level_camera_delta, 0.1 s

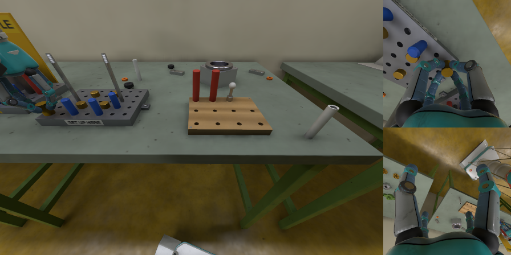R 491 -166 5, 1 100 -1, -95 1 31, 126, tips 0 -73 123, 72 0 123, 0 72 123, -72 0 123. L -356 160 264, 0 100 1, -2 1 -100, 19, tips 0 15 123, 15 0 123, 0 -18 124, -18 0 123. Base. Camera 1029, 0 66 75, 100 0 0

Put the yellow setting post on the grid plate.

R500500500 L500499500500500500505t500503500i503500500m500497500r497500500 B500500500
